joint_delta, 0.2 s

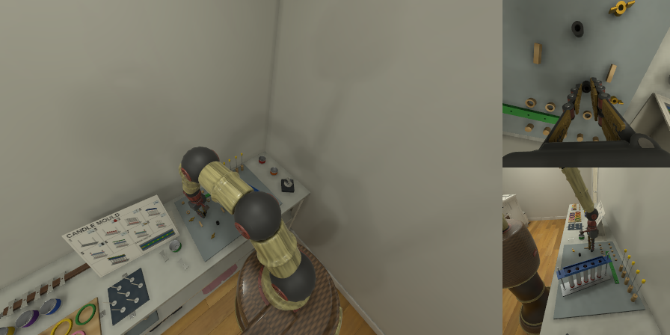R joints -10 38 39 77 0 26 -8, 608 102 48, -1 0 -100, -31 95 0, 18. Torso joints 429. Base. Camera 43 147 1057, 52 -39 -76, -60 -80 0

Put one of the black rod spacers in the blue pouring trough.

R500488499508498506501495 B500500500
